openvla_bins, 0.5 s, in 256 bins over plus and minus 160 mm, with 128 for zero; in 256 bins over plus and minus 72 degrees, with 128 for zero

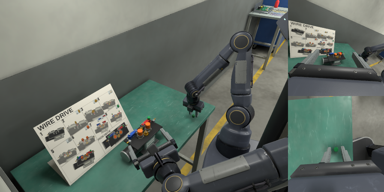R 299 106 1235, 20 64 74, 79 34 -51, 32. L 11 149 680, -33 -36 87, 88 -45 15, 110. Base. Camera 1664, -2 -81 -59

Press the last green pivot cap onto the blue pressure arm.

128 133 132 128 128 128 18 128 128 128 128 128 128 255 128 128 128
